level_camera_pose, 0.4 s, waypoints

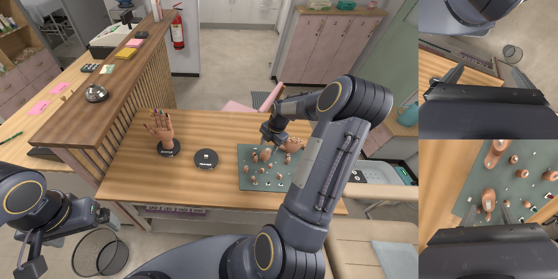R 270 648 511, 0 100 0, 57 0 -82, 55. L -274 446 103, 0 100 0, -96 0 -27, 110. Camera 738, 0 76 65, 100 0 0
R567662378500600500557500418055 L432612276500600500404500473110

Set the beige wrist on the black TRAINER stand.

R568674378501600500557500418055 L432612276500600500404500472110
